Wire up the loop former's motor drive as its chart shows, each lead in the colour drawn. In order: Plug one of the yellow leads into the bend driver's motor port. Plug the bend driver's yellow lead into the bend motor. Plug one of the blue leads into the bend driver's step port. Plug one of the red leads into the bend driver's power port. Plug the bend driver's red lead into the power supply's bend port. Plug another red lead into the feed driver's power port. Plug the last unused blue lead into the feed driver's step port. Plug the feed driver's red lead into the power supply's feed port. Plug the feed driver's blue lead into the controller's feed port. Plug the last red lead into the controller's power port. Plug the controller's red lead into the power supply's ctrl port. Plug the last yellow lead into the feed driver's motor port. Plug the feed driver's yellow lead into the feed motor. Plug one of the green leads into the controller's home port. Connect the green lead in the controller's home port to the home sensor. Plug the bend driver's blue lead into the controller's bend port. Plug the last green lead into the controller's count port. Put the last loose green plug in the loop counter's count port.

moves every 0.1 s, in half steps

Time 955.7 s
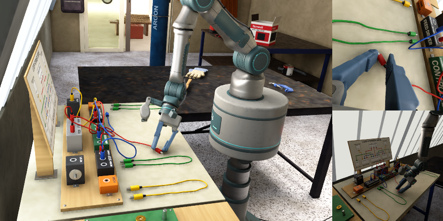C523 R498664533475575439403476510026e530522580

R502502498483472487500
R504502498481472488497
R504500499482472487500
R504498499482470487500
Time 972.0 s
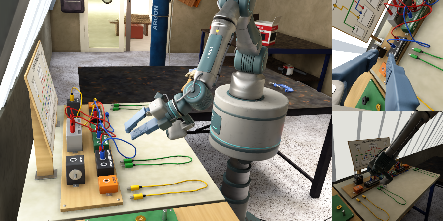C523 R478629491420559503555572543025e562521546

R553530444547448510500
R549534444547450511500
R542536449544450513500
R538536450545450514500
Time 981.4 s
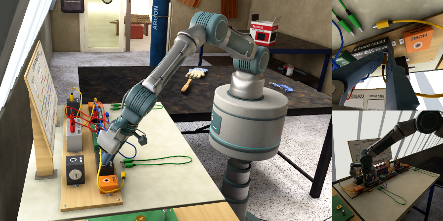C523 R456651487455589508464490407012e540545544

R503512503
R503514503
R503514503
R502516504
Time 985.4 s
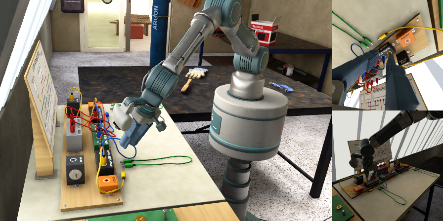C523 R473635486458590512432477430023e551531545

R527554499479560503500
R511562498479558505500
R496562498481554506500
R487556500485544507500
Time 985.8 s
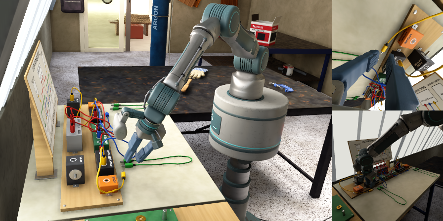C523 R476649485460591516411466469023e549539540

R484546500488532505500
R488528500491520503500
R492514501494510503500
hold
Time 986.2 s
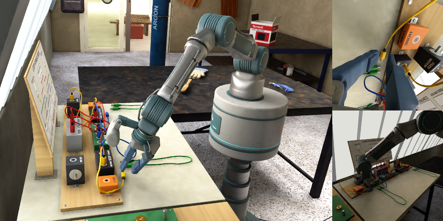C523 R473656485461590517408462488023e546546538

hold
R502496502500500500500
hold
hold
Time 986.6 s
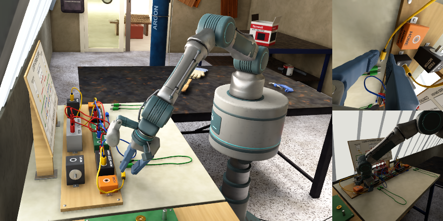C523 R473657485461590517408462488023e546546538

R494504508500500500504
R485512513
R487520511
R494520506
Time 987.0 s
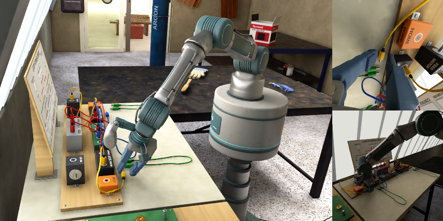C523 R470660486461590517408462488027e544548539

R500518502
R502514502
R504508502
R506502502
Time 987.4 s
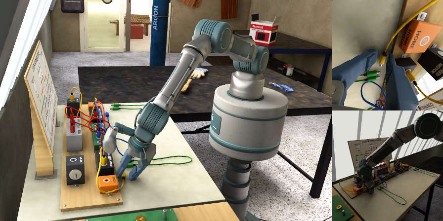C523 R470663486461590517408462488027e544551538

R508500504
R508500504
hold
R504498502
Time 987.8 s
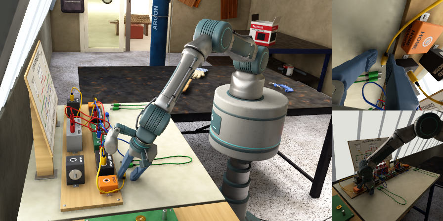C523 R471664487461590517408462488027e544551538

hold
hold
hold
R502504502498502500491
R500510502498504500500
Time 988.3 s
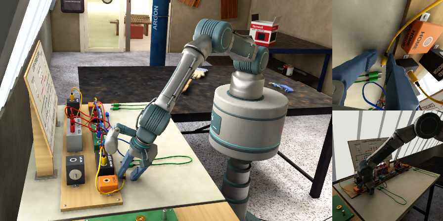C523 R471664487461590517408462488026e544551538

R500512502
R498512502
R498504502500500502483
R498504502500500502500
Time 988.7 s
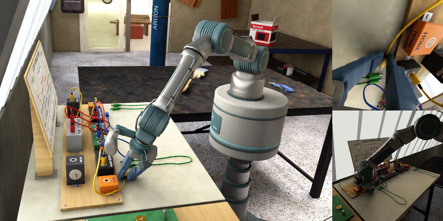C523 R471666487462591517408463490011e544552537

hold
hold
hold
hold
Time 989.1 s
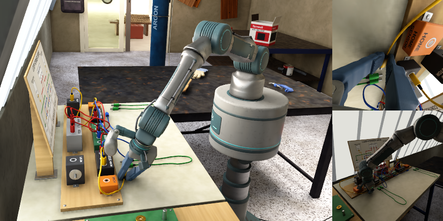C523 R471666487461591517408463490010e544552537

hold
hold
hold
R504494502
R508484502
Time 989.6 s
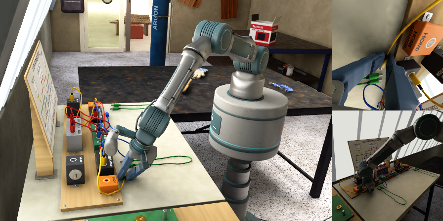C523 R471666487461591517408463490010e544552537

R516466501496502498500
R524450499490504496500
R524444497480508491500
R522442495468514487500
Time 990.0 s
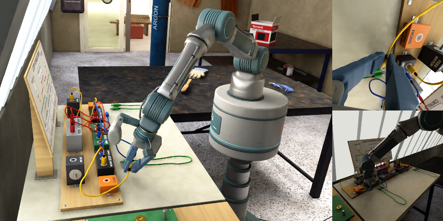C523 R476656485466594508406466498010e546542541

R516444492456520484500
R510444488448526483500
R501442484443530488500
R492438483441530495500
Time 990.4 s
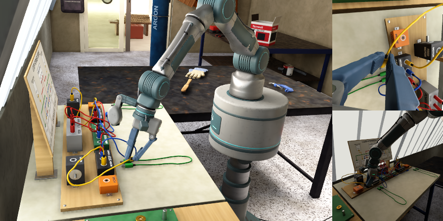C523 R477644482473594477406480528010e546528552

R480434481445524510500
R469432483452518523500
R471444486466512527500
R476462491480506521500
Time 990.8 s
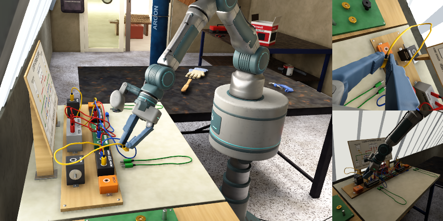C523 R471632479456578454413478545010e549519559

R489480493491500511500
R498492501497500505500
hold
R503496503
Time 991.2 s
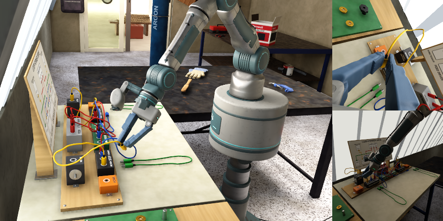C523 R470631478454575452414476545010e549518559

hold
hold
R496490499497500503500
R491484496492502509500
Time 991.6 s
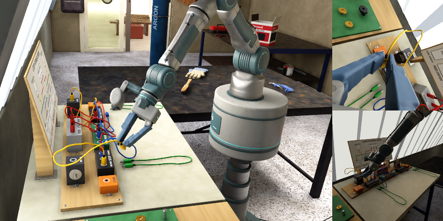C523 R469630478452573451415475546009e549518559

R487480498489502512500
R487478497489502513500
R484476496487504514500
R482476494485508512500
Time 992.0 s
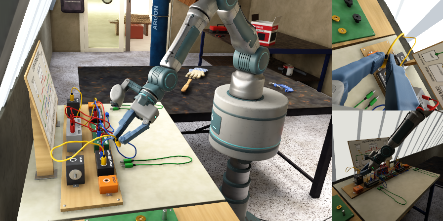C523 R465625476445564447419472550009e549518560

R480478495480514511500
R478480495480520511500
R479482498481524514500
R477482499481528514500
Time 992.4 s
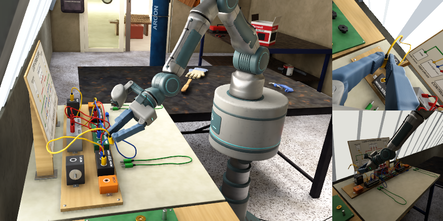C523 R460622475431551448430474566009e549519557

R475484500484530516500
R474486499485532517500
R474488500488534518500
R474494501489538519500
